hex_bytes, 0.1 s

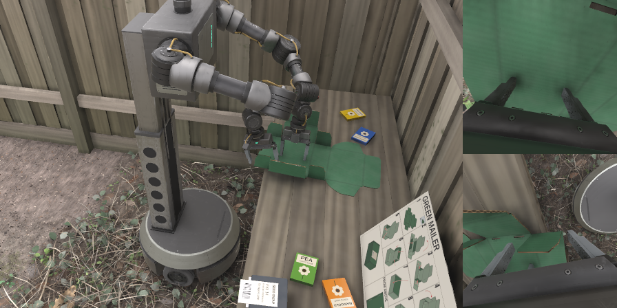R 141 1103 1263, 26 96 -8, -92 28 28, 106. L 277 1131 1327, -8 97 -25, 96 0 -29, 92. Base. Camera 1948, 0 65 76, 100 -1 0

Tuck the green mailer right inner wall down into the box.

7FD7C97DD80080080008980380280880080080029B800800800
